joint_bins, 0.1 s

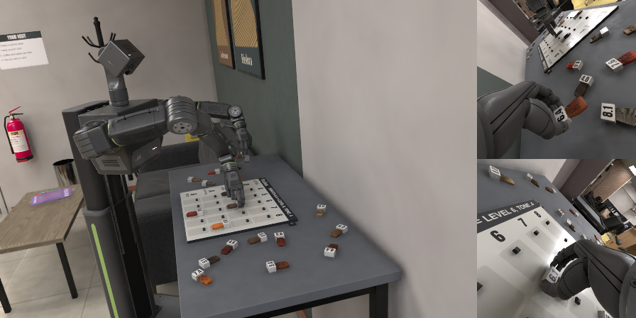R joints 105 -10 -131 89 90 -81 155, 467 13 17, 0 0 -100, 51 -86 0, 26, tips 14 17 104, 19 57 106, 6 56 106, -9 36 47, -18 35 42. L joints 106 108 -117 99 119 -64 -74, 330 493 51, 0 1 -100, -58 82 1, 22, tips 12 -21 104, 20 -56 105, 6 -57 105, -8 -35 47, -19 -35 43. Torso joints 735. Base. Camera 930 -1168 602, -34 89 -31, 94 32 -11

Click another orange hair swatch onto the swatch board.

131 130 129 131 129 127 127 101 128 125 128 128 131 128 128 132 128 128 128 129 128 128 129 126 125 127 144 121 138 143 22 128 128 128 128 128 128 128 128 128 128 128 128 128 128 128 128 128 128 128
